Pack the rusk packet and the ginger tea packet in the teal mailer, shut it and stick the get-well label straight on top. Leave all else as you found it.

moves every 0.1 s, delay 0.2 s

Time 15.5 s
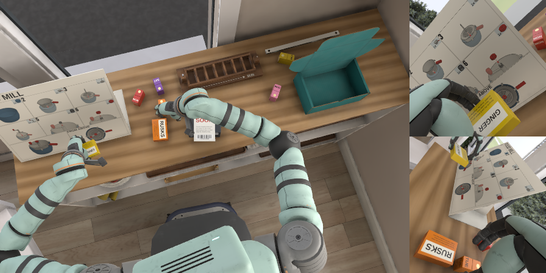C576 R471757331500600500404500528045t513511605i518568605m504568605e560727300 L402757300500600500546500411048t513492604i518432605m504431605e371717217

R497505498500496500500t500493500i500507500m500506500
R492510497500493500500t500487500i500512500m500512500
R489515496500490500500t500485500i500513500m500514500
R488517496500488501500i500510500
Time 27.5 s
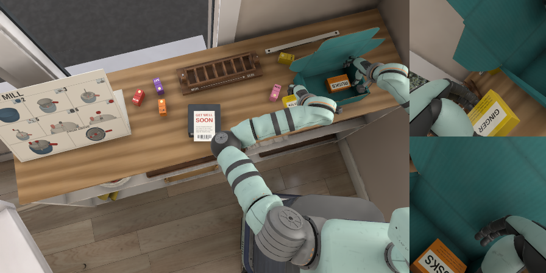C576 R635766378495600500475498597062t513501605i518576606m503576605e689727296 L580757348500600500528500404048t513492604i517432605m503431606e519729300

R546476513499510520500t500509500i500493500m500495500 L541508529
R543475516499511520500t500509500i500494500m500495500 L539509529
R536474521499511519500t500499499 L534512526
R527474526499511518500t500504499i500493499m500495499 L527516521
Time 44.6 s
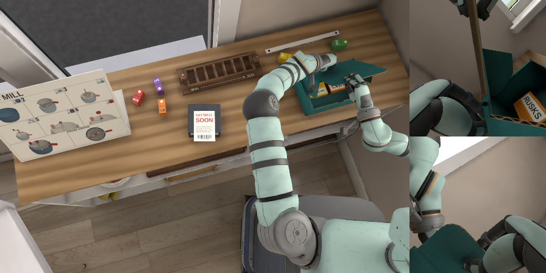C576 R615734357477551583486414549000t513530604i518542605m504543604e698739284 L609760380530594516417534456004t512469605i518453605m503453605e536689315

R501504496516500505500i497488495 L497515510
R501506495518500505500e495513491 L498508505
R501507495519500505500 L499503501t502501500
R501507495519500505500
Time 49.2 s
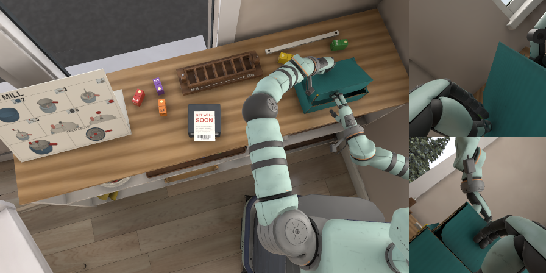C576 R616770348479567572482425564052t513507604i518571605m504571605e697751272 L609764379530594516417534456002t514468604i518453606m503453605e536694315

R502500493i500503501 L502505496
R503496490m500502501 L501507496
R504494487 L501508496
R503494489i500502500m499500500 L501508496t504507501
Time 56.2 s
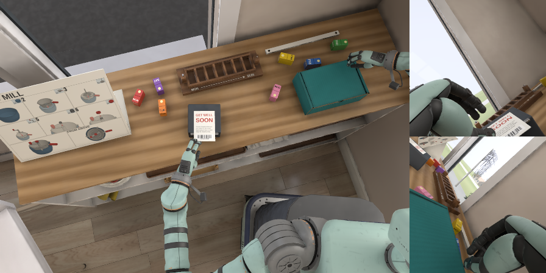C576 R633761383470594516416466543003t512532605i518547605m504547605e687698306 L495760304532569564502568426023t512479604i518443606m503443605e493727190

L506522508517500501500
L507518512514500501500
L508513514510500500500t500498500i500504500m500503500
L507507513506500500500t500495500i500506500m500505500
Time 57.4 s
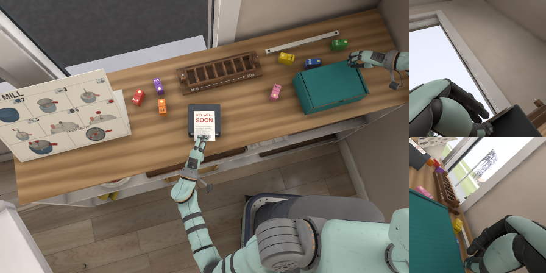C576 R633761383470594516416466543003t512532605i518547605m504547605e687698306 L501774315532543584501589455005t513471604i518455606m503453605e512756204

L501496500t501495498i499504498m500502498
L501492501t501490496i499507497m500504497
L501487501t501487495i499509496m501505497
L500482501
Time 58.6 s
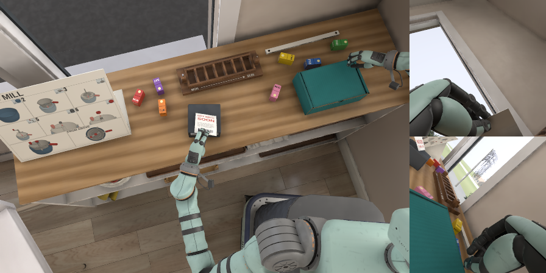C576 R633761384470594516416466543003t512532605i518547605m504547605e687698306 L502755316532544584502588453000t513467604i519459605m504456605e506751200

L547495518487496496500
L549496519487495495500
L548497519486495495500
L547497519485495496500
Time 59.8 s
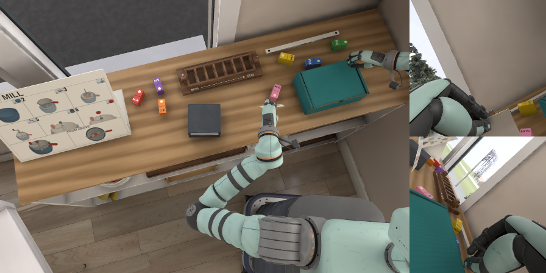C576 R633761384470594516416466543003t512532605i518547605m504547605e687698306 L561751340529577556528549418000t513467604i519460605m504457605e501755251

L548499517512497502500e543511522
L548499517513497502500e542506521
L548500517513497503500e541503521
L548500517513497503500e540499521
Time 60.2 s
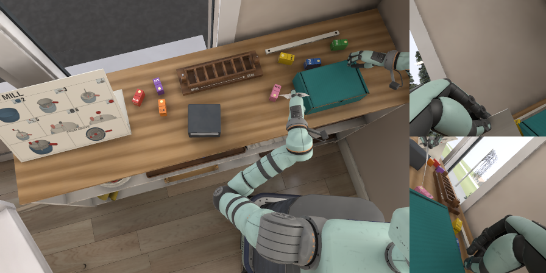C576 R633761384470594516416466543003t512532605i518547605m504547605e687698306 L582750349524570567531560426000t513467604i519459605m504457605e522763263

L548500517513498502500e540496521
L547500517513498502500e541493521
L545500517513498503500e541490520
L538499514511498502500e536488517
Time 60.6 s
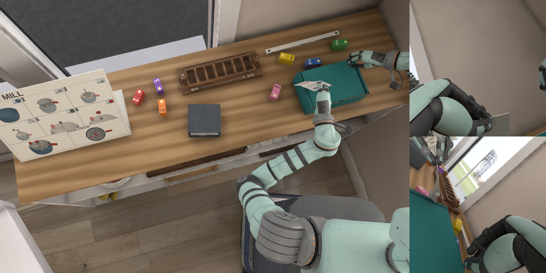C576 R633761384470594516416466543003t512532605i518547605m504547605e687698306 L603750358518557580531574441000t514467604i519460605m504457605e540763272

L529500511508499501500
L516500507504499501500
L505499502
L500499500t500491497i498507497m500502499
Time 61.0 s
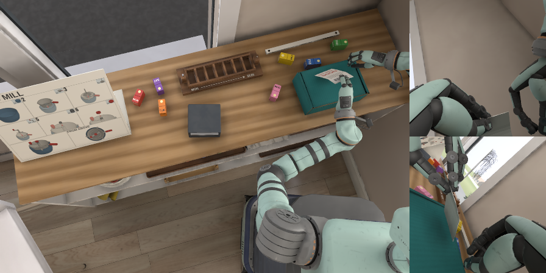C576 R634761384470594516416466543003t512532605i518547605m504547605e687698306 L621750365513543589530584455000t514467604i519460605m504457605e556758279

Lt499493497i498505497m500501499
hold
L499499499501500500500i498505498
hold
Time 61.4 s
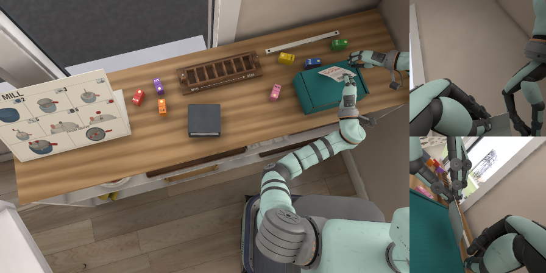C576 R633761384470594516416466543003t512532605i518547605m504547605e688698306 L623750366513542590529585456000t514467604i519459605m503457605e559757280

hold
hold
hold
L497498499
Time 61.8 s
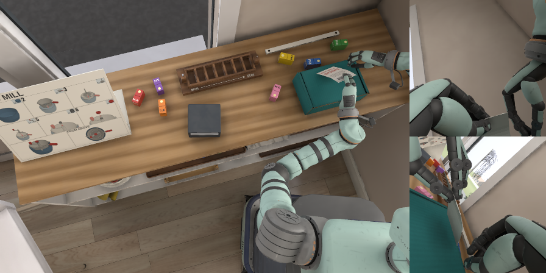C576 R633761384470594516416466543003t512532605i518547605m504547605e687698306 L623750366513542590529585456000t513467603i517459605m503456604e559757280

hold
L498499499
hold
hold
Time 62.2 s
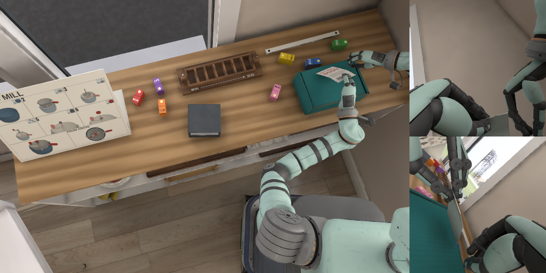C576 R633761384470594516416466543003t512532605i518547605m504547605e687698306 L622750366513542590529585456000t513467603i517459605m503456604e558757280

hold
L499500499500503498500
L499502499501506497500
L499505498502508495500
L498508498502510494500
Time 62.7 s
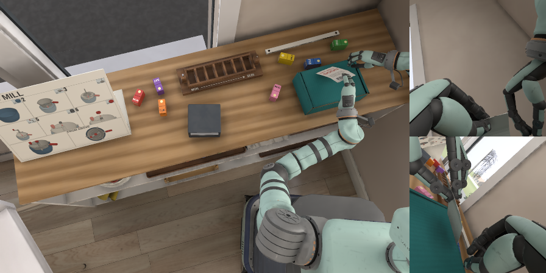C576 R633761384470594516416466543003t512532605i518547605m504547605e687698306 L622751366515542590530585456000t513467603i517459605m503456604e557758280

R496499498 L499511496502509495500
R491501498 L500514494502506497500
R483504498 L501516492501503498500
R476506498 L502517491
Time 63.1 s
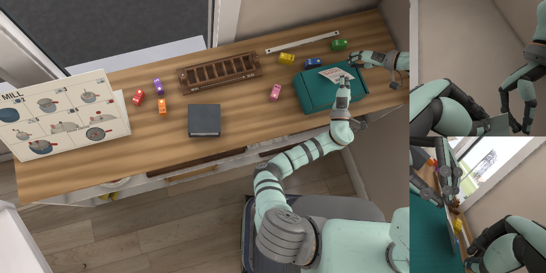C576 R633761384470594516416466543003t512532605i518547605m504547605e687698306 L623755365529538588530584454000t513467603i517459605m503456604e551758280

R472508497 L502516491
R472509497 L501515492
R478509498 L501513494
R486510498 L500510495t500495499i500504499m500501500
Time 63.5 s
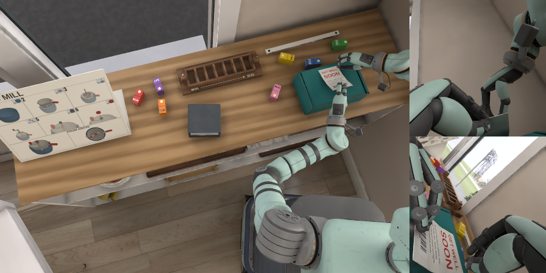C576 R623764383470594516416466543003t512532605i518547605m504547605e681700307 L624762362532536588530584454000t513467603i517459605m503456604e551760277

R494509498 L500505497t500498500i500501500e501499502
R498507498 L500502498t500501500i500499500m500499500
R500503499 Li500498500
R500501498t500499500 Lt500502499i500497500m500498499
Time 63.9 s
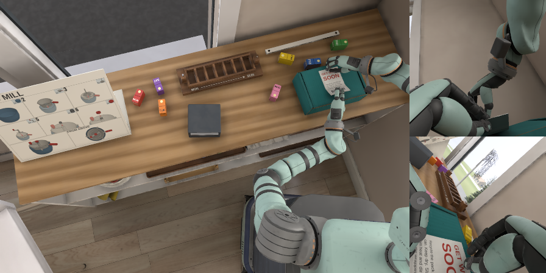C576 R617769383470594516416466543003t512532605i518547605m504547605e676705307 L624768360532536588530584454000t512468604i517459605m503456605e552761276

Lt501502500m500497500
Lt501504500i500495500m500495500
Rt500497501
R499500499500499500500 L500498499t502503499
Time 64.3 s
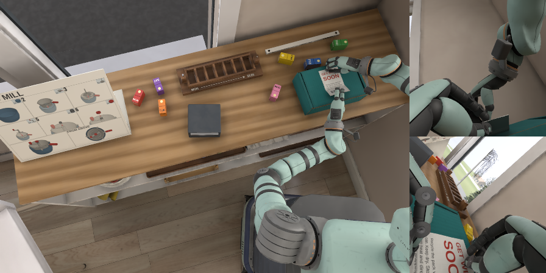C576 R617770383470594516417466543001t513533604i518547605m504547605e675706307 L624768360532536588530584454003t512471604i517456605m503454604e552761276

Rt500496501
hold
hold
Rt499496501 L500498495
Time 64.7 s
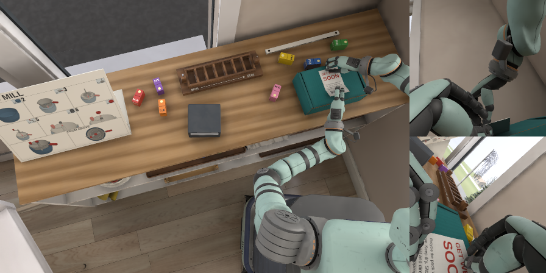C576 R617770383469594515416466543002t513533604i518547605m504547605e675706307 L624768360532536588530584454010t511474603i517453605m503450604e552761276

L500498491t503499500
L500498485
Rt498496501 L501498480499500500500
L500500477497500499500t503498500
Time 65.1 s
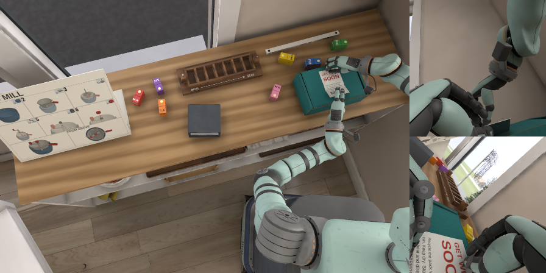C576 R617770383469594515416466543002t514532604i518547605m504547605e675706307 L624768359532536587530584454011t512475603i517453605m503450604e552761275

Rt497496501 L499502476495500498500i500499500m500499500
R500500498t497495501 L498507479492500498500t499499501i500496500m500498500
R500500498 L498512483490500497500m500498501
R501501495 L497515490489500497500i501496500e498504491
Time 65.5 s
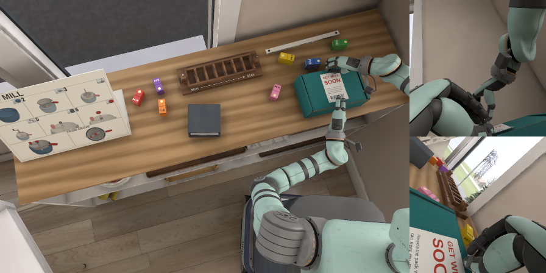C576 R617770383469594515416466542002t514532604i518547605m504547605e674706307 L624769349533540586531581451010t514474603i517452605m503450604e550765269

R503501490 L497516497489500497500e499501496
R505500484t499494502 L498515501491500498500e501500499
R506501480t501492502 L498515504493500498500m499508498
R506502479t501494502 L498514506494500499500m499513497
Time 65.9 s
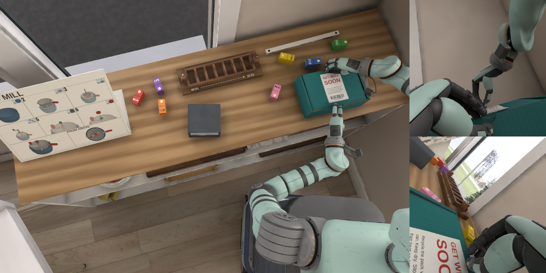C576 R617770381469594516416466542001t510534603i518547605m504547605e677705307 L623774344535551579535571439017t513473604i518448605m504441607e549767264

R506502480t502495502 Lm498518496
R506502481t503495501 L498511508m497520496
R506503481t503496501 L498510507m497522495
R506502480t503496501 L496507502m497524495
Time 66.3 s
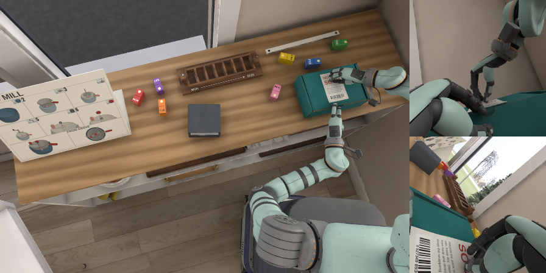C576 R620770371469594516416465542004t510531605i518547605m504547605e688701305 L623776344536554577535568436020t513473604i518448605m507434607e549767264

R506500481 L493502496t500506500i500494500m496521495
R505494485t502495501 L487490487t500512500i500488500m495516494
R504485487t502492501i500503500m500503500 L480478479t500513500i500488500m495512494
R505473488t501487500i500509500m500509500 L474466477499499499500m498508494e478504485
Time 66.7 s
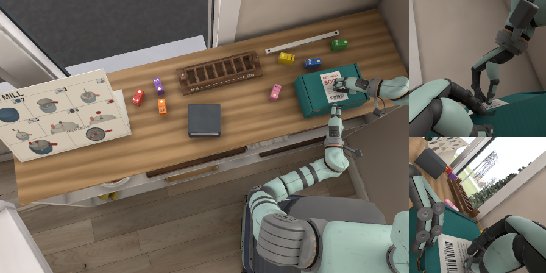C576 R623770363469594516416465542003t512531605i518547605m504547605e697699302 L623775343536554576535568435021t513474604i518447605m506435608e548767263

R509463489t499488499i500514500m500513500 L472460479m500493500e477501489
R513461490t499488499i500516500m500514500 L472462482m501488503e479500491
R515463492t499493499m500511500 L475466486m502488503e483499493
R512473494 L482475491m501492502
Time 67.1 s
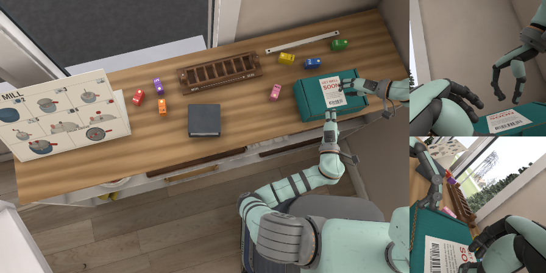C576 R626760358469594516416466542022t514520605i518555605m504555605e703689299 L613763334536556575536566434033t513486604i518435605m502447602e538769256

R506483496 L489484495
R502492498 L494492497
hold
hold
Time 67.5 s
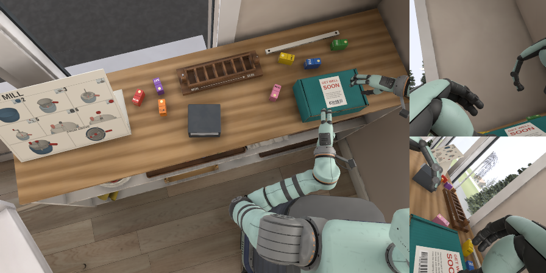C576 R631749356469594516416466542040t513513604i518566605m504566605e707679295 L605752330536556575536566434040t513487604i518435605m503435605e533769253

hold
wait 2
R498499499
L500499500
hold
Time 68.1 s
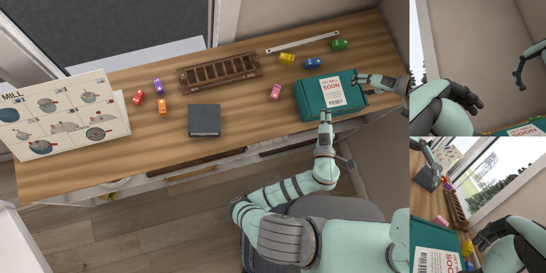C576 R631748356469594515416466542040t513513604i518566605m504566605e707678295 L604751330536556575536566434040t513487604i518435605m503435605e533769253

hold
hold
R493506500
R486515502
R479523503
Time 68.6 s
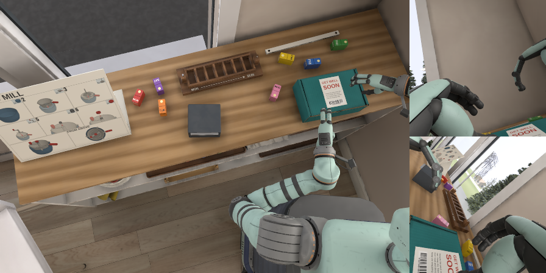C576 R631748356469594515416466542040t513513604i518566605m504566605e707678295 L604751330536556575536566434040t513487604i518435605m503435605e533769253

R474529504
R473530504
R477528503
R486522501 L500498498
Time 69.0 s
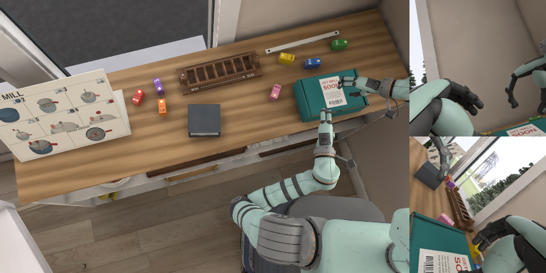C576 R622758358469594515416466542040t513513604i518566605m504566605e701687300 L604752330536556575536566434040t513487604i518435605m503435605e533769253

R495515499
R499507498
hold
R500498497
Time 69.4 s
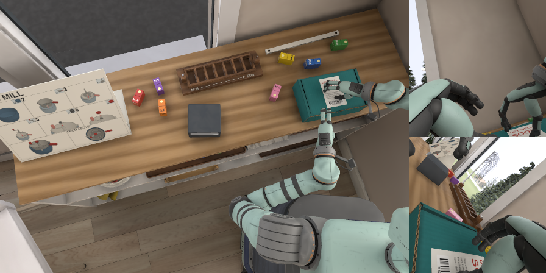C576 R616769359469594515416466542040t513513604i518566605m504566605e695697303 L604751330536556575536566434040t513487604i518435605m503435605e533769253

R501494494
R502495490
R503498486
R502502489
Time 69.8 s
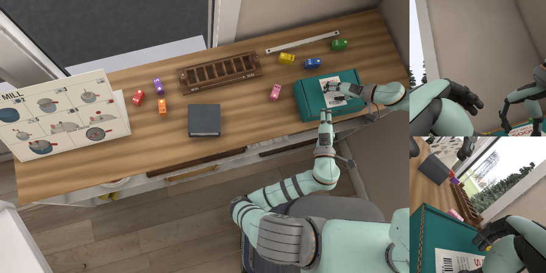C576 R616768358470594515416466542040t513513604i518566605m504566605e696696302 L604751330536556575536566434040t513487604i518435605m503435605e533769253

R501505494
hold
R499502499
hold
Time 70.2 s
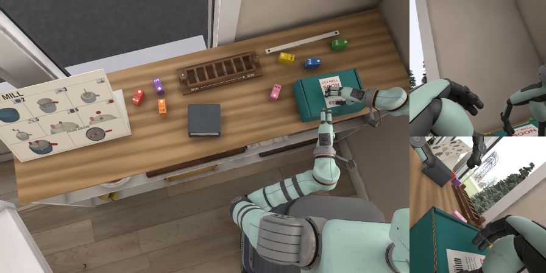C576 R617769354469594516416466542039t513514604i518566605m504566605e699697301 L604751330536556575536566434040t513487604i518435605m503435605e533769253

Rt500498501
Rt500497501
hold
R499501499
R499497499t500496500
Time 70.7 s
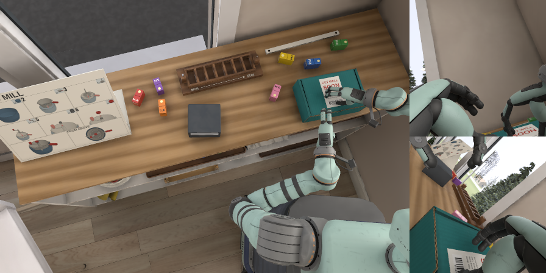C576 R617769353470594515416466542039t512515604i518566605m504566605e699696301 L604751330536556575536566434040t513487604i518435605m503435605e533769253

R500491500
R505479501t501498500
R511468500t500501500
R519462501
R524461503
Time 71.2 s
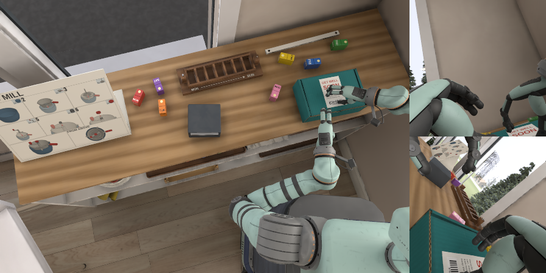C576 R618765354469594515416466542042t512511604i518566605m504566605e700692301 L604751330536556575536566434040t513487604i518435605m503435605e533769253

R522466503t500501500
R518473502
R510483501
R504492500
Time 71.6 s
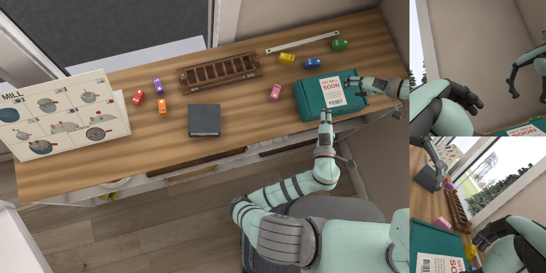C576 R627749355469594516416465542041t512512605i518566605m504566605e705679296 L604751330536556575536566434040t513487604i518435605m503435605e533769253

hold
hold
hold
hold
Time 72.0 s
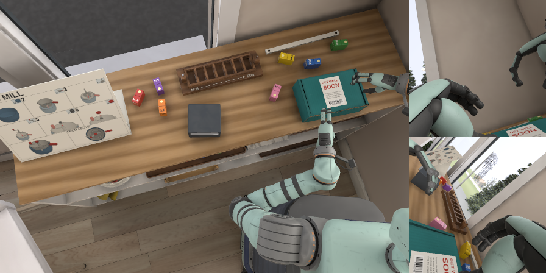C576 R630745356469594516416466542041t513513605i518566605m504566605e707675295 L604751330536556575536566434040t513487604i518435605m503435605e533769253

hold
hold
hold
hold
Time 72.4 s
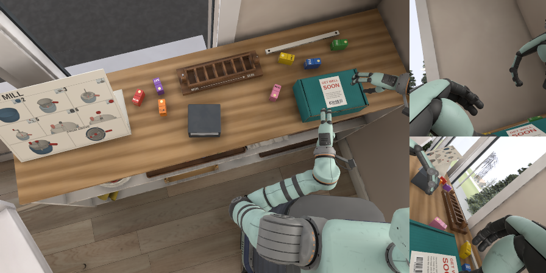C576 R630745356469594515416466542041t513513605i518566605m504566605e706675295 L604751330536556575536566434040t513487604i518435605m503435605e533769253

hold
hold
hold
hold
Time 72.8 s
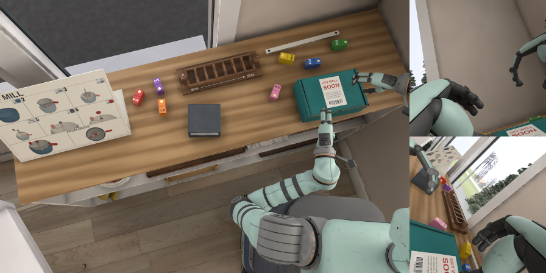C576 R630745356469594515416466542041t513513605i518566605m504566605e706675295 L604751330536556575536566434040t513487604i518435605m503435605e533769253

done
